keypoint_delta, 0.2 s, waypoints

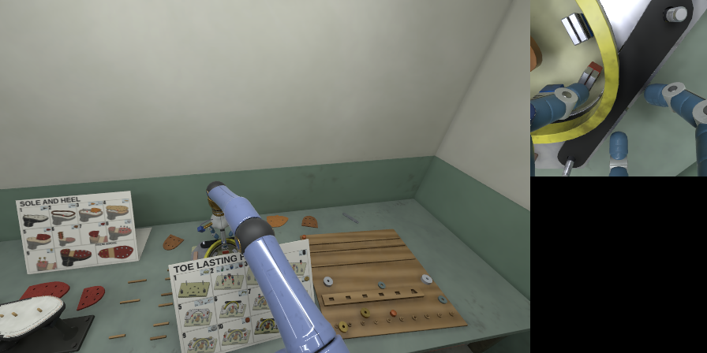R -177 734 619, 1 100 -2, -22 2 98, 54, tips 0 -38 147, 30 17 147, -28 16 146. Base. Camera 807, 0 56 83, 100 0 0

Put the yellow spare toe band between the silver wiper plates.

R500480500501501497499501505t500500501i499500499m500500500 B500500500
